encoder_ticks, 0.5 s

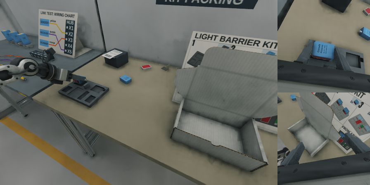R joints -15 70 68 135 -75 92 -8, 318 -330 271, 66 34 -67, 61 -76 21, 110. L joints 55 76 -62 90 -87 35 -8, 558 408 53, 71 -27 -65, -28 -96 9, 55. Torso joints 366. Base. Head 10 42. Camera 122 15 396, 73 13 -67, 17 -98 0
1876,2842,2821,3580,1200,3100,1962,110,2669,2915,1341,3074,1062,2445,1959,55,366,0,0,2048,2162,2526

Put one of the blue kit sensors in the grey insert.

1876,2842,2821,3580,1200,3100,1961,110,2659,2904,1341,3054,1079,2436,1927,45,366,0,0,2048,2161,2526
